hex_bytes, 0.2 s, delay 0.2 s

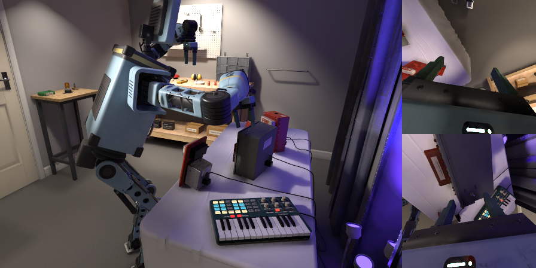R 205 343 1030, 22 96 -17, 76 -28 -59, 65. L -66 119 1561, 0 100 0, -45 0 89, 110. Base. Camera 597, 1 36 93, 100 -1 0

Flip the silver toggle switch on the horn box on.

8027EC853800800800729800800800800800800000800800800
